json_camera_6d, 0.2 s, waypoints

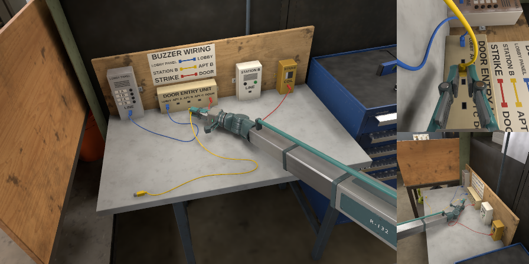R -22 -93 1297, -87 -26 42, -9 -75 -65, 12. Base. Camera 824, -9 -75 -65
{"arm": {"position": [-0.022, -0.093, 1.297], "rotation": [-0.484, 0.605, -0.633, -0.091, -0.754, -0.651], "gripper": 0.012}, "base": [0.000, 0.000, 0.000]}

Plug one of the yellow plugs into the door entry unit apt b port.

{"arm": {"position": [-0.022, -0.100, 1.307], "rotation": [-0.484, 0.605, -0.633, -0.091, -0.754, -0.651], "gripper": 0.000}, "base": [0.000, 0.000, 0.000]}
